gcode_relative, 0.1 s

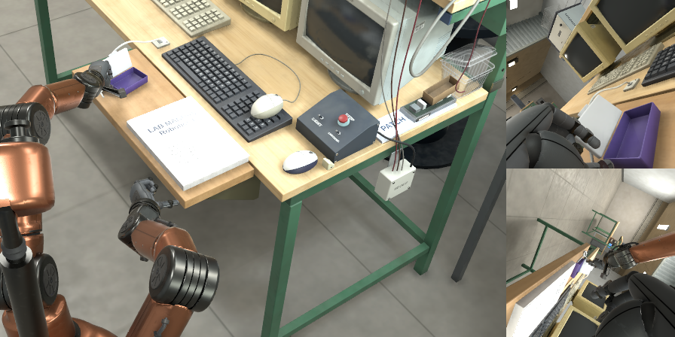R 382 219 112, 88 24 -42, -24 97 5, 54, tips 13 -6 104, 13 85 105, 5 37 62, -8 34 55. L 510 689 55, 42 26 -87, -46 -77 -45, 8, tips 12 -25 104, 13 -54 105, 5 -36 62, -8 -34 55. Camera -230 -808 1399, 46 54 -71, 80 -59 8

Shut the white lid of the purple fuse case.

T2 G91 G1 X3.6 Y-1.4 Z0.7 A-1.7 B-1.4 C3.6 S7.8
